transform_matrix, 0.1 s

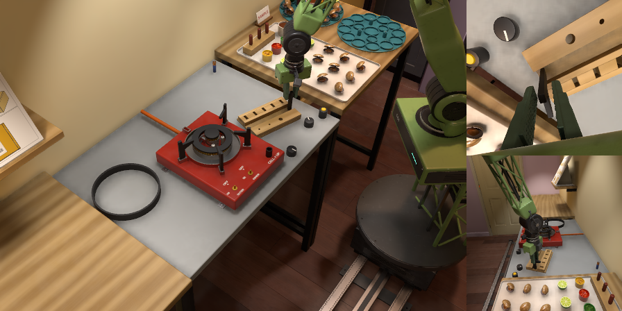R 585 -69 883, 0 0 -100, 96 29 0, 23. Base. Camera 847 1260 1998, -3 -69 -72, -100 5 0
matrix: -0.292 0.957 0.000 0.585 0.957 0.292 -0.004 -0.069 -0.004 -0.001 -1.000 0.883; gripper: 0.023
base: 0.000 0.000 0.000

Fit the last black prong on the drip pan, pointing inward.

gripper: 0.000
